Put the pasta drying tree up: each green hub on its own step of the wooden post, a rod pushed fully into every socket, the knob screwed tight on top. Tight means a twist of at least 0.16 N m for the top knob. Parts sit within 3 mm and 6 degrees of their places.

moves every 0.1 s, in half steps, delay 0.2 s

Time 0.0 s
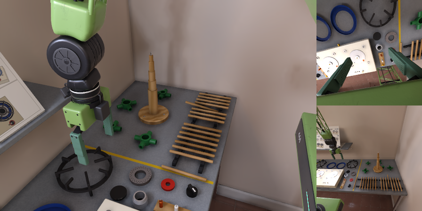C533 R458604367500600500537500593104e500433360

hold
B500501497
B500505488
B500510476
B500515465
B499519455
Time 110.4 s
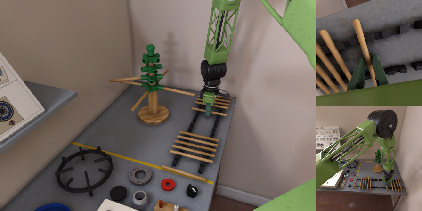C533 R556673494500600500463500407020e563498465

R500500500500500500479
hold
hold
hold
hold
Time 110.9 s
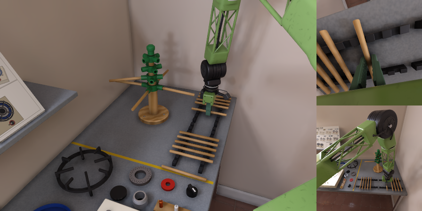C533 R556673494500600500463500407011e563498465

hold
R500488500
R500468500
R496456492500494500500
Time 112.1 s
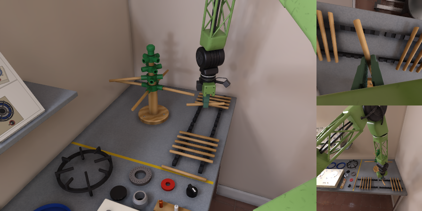C533 R547649477500600501513501401010e555471448

R436440452500442500500
R420454465498442499500
R407466478497442500500
R400474488499440502500
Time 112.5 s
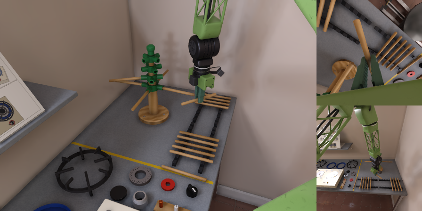C533 R534634464500600501555501417010e545459434

R399480490500440500500
R398482488500442500500
R400482488499440502500
R407484490499442502500
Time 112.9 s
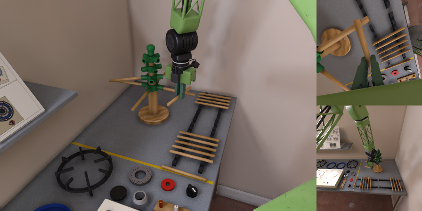C533 R512629461500600500587500450010e531457425

R414486490500448500500
R434488497500460500500
R461492507500476500500
R483496510500488503500
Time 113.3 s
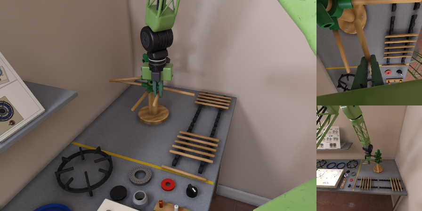C533 R492625458500600499600499490010e521457419

R495500504
R499500502500500500500
hold
R500500500
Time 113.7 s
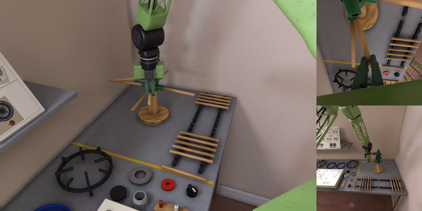C533 R489624460500600499600500498010e520458419

hold
hold
hold
hold
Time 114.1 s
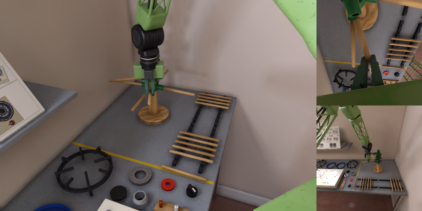C533 R488624460500600499600500498010e520458419

R501500506
R502500511
R502500511
R500500510
R499500512
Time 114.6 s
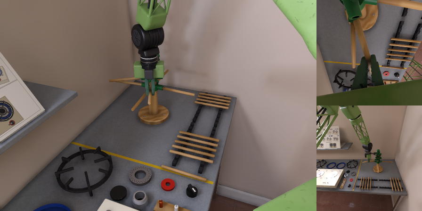C533 R489624461500600499600500498010e520458419

R499502512
R502500511500498500500
R502500511
R502500511502498501500
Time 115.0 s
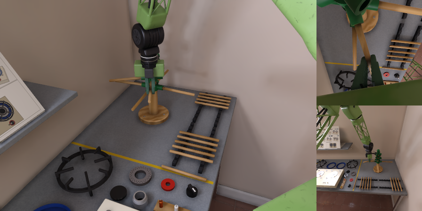C533 R489625464500600499600500498010e521459421

R502500511
R505500511500496500500
R505500511
R502500511
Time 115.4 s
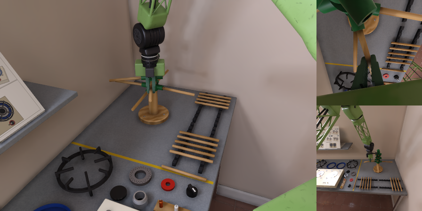C533 R489625466500600500600500500010e522460422

R500500510
hold
hold
R500500500
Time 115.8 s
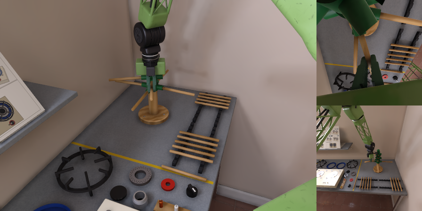C533 R490625468500600499600500501010e522460422

hold
hold
hold
R500500500
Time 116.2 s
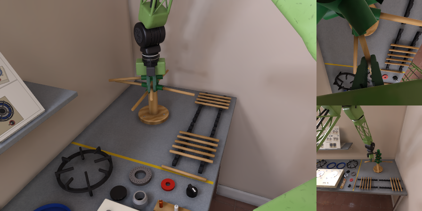C533 R490625468500600499600500501010e522460422

hold
hold
hold
R500500500500500500510
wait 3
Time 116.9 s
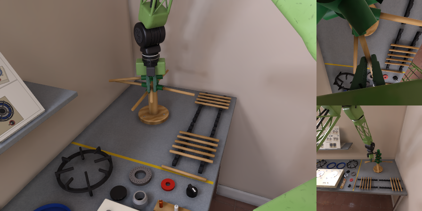C533 R490625468500600499600500501020e522460422

hold
R500486503
R499468504
R511464498501490498500
R527474490501476498500
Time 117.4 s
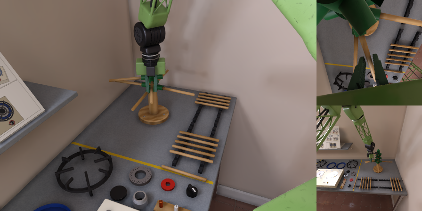C533 R490623468500600499600500501020e523458421

R547486479500462500500
R564494472499450502500
R575518467500448500500
R576546469500450500500
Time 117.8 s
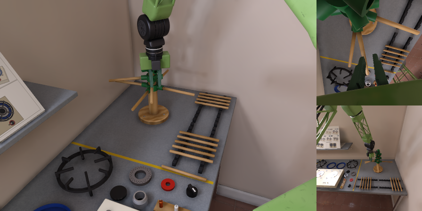C533 R497617465500600500597500524020e529452419

R573566471500456500500
R573576473500460500500
R569580473500460500500
R569580473500458500500
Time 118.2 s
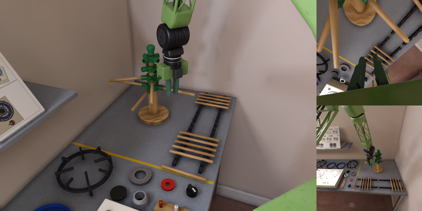C533 R514628458499600500582500557020e534457427

R569574473501454498500
R566570473500454497500
R555570475498458499500
R546570481500462500500
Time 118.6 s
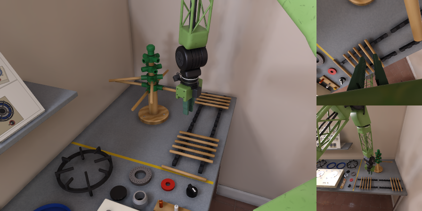C533 R530646452500600500558500581020e537470439

R530562489500474500500
R512548497
R501528498
hold
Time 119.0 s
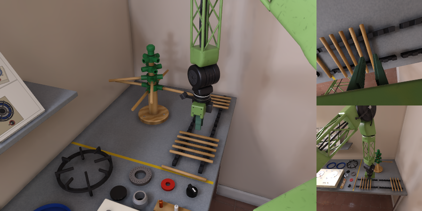C533 R538660449500600500537500593020e539482448

R500500500
hold
hold
R500510500
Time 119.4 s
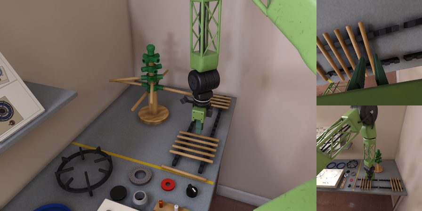C533 R538663449500600500537500593020e538484449

R500524500
R500534500
R500534500
R500530503
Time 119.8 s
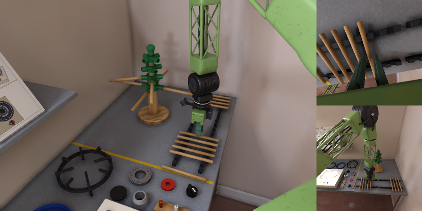C533 R538667449500600499537501593020e537488451

R500524500
R500514500
hold
hold
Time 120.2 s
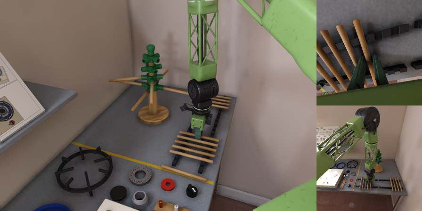C533 R538672449500600500537500593020e536494453

R501500498500500500479
hold
R500500500
hold
hold
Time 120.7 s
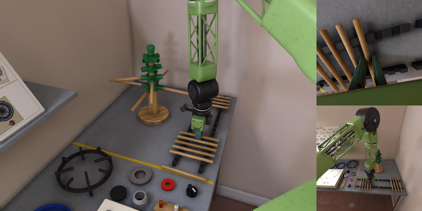C533 R538673449500600500537500593011e536494454

hold
hold
R500484500
R500464500
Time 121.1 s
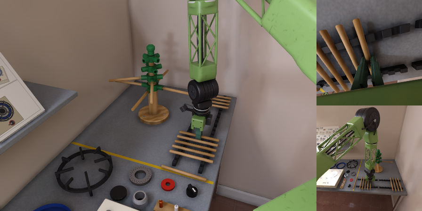C533 R538673449500600500537500593010e536494454

R499452504500498500500
R498448513500494500500
R500432527500490500500
R503410537500486500500
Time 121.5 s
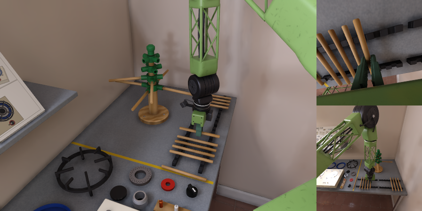C533 R538665450500600500536500593010e539484449

R508398547500482500500
R513398558500482500500
R509408573498482499500
R497422586500480497500
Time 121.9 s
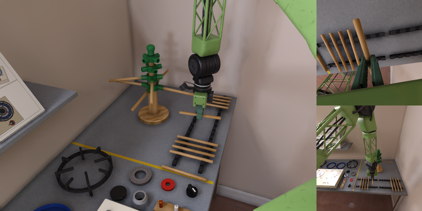C533 R539644459500600500525500597010e548465440

R476440599500480497500
R460456604501480498500
R451470596501480498500
R448480583501482498500
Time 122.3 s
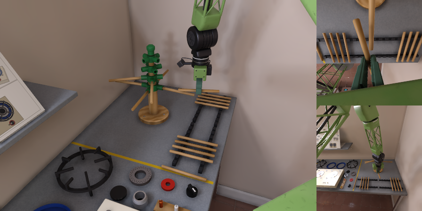C533 R536628479501600499510501599010e552459437

R455488559503488500500
R465496532
R479498512502498501500
hold
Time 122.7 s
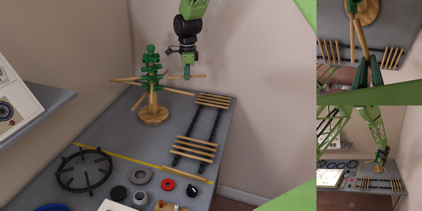C533 R526624495502600500499500600010e547463438

R500500500
hold
hold
hold
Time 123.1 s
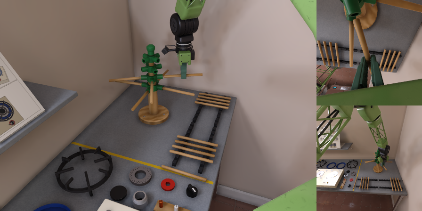C533 R524624495502600501498499600010e547463438

hold
R497500500
R493498500498500499500
R488498499
R487500501
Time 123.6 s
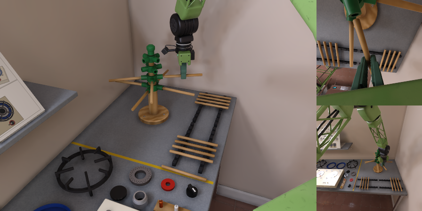C533 R524624495502600500498500600010e546463438

R490502500
R488502499
R488500499
R488500499
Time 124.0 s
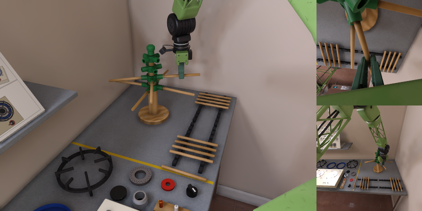C533 R522624495503600500498500600010e545464438

R488502499500502503500
R487504501
R487502501500500503500
R488502499
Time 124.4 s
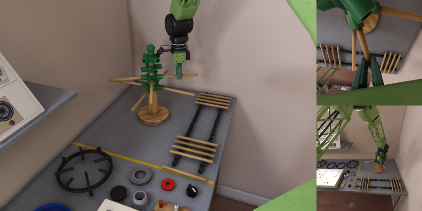C533 R519624495502600500499500600010e543464438

R490500500
R492500501
hold
hold
